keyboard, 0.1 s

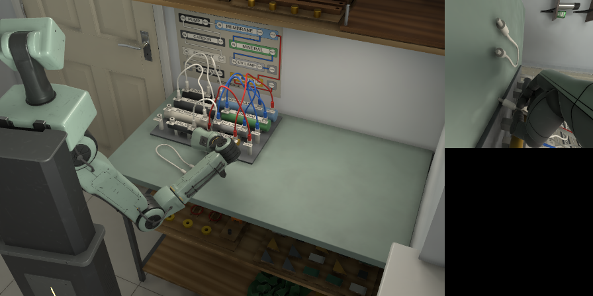R -106 1204 1460, 18 54 82, -95 -10 28, 0, tips 22 43 129, 25 67 131, 8 52 89, -13 49 79. Base. Camera 1249, -3 65 76, 100 4 0

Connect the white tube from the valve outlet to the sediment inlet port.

> a1 r1 thumb 0 1 0 index 0 -2 0
